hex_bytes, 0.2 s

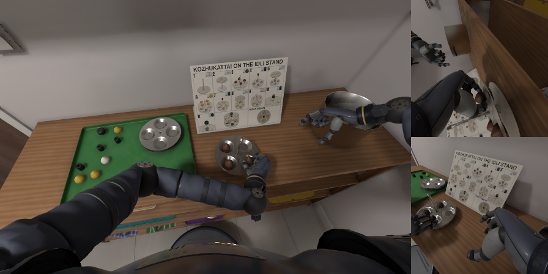R 393 489 365, -45 87 -22, -44 0 90, 52, tips 15 1 124, 15 92 125, 6 44 74, -10 40 66, -22 39 60. L 176 592 299, -30 53 79, -94 0 -35, 13, tips 15 -26 124, 15 -66 125, 6 -44 65, -10 -41 58, -22 -41 52. Base. Head -3 55. Camera 642, 0 82 57, 100 0 0

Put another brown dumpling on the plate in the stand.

8008008008008008007598008008008008008008008008008008008008008008008447EC83B7FD7F3803FF2800800800800800800800800800800800800800800800800800800800800
